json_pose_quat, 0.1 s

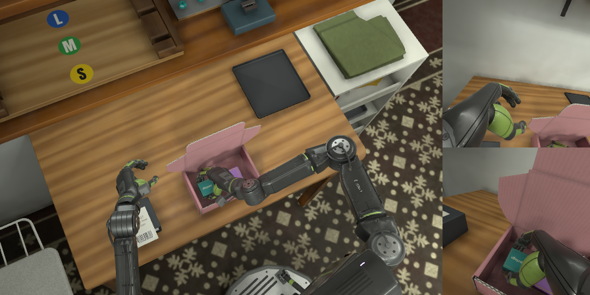R 546 -32 47, 17 38 -91, 97 -21 9, 47, tips 16 17 124, 24 79 125, 6 78 125, -10 42 56, -22 42 51. L 647 110 258, 2 -73 -69, -100 -3 1, 36, tips 15 -21 124, 24 -72 125, 6 -73 125, -10 -40 66, -21 -39 59. Base. Camera 241 292 1526, 24 -29 -93, -66 -75 6
{"right": {"position": [0.546, -0.032, 0.047], "rotation": [0.097, -0.756, -0.620, -0.189], "gripper": 0.047, "thumb": [0.016, 0.017, 0.124], "index": [0.024, 0.079, 0.125], "middle": [0.006, 0.078, 0.125], "ring": [-0.010, 0.042, 0.056], "little": [-0.022, 0.042, 0.051]}, "left": {"position": [0.647, 0.110, 0.258], "rotation": [0.278, 0.662, -0.637, 0.282], "gripper": 0.036, "thumb": [0.015, -0.021, 0.124], "index": [0.024, -0.072, 0.125], "middle": [0.006, -0.073, 0.125], "ring": [-0.010, -0.040, 0.066], "little": [-0.021, -0.039, 0.059]}, "base": [0.000, 0.000, 0.000]}

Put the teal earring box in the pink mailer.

{"right": {"position": [0.546, -0.032, 0.044], "gripper": 0.046, "thumb": [0.016, 0.016, 0.124], "index": [0.023, 0.080, 0.125], "middle": [0.006, 0.079, 0.125], "ring": [-0.011, 0.042, 0.057], "little": [-0.021, 0.041, 0.052]}, "left": {"thumb": [0.015, -0.022, 0.124], "index": [0.024, -0.073, 0.125]}}
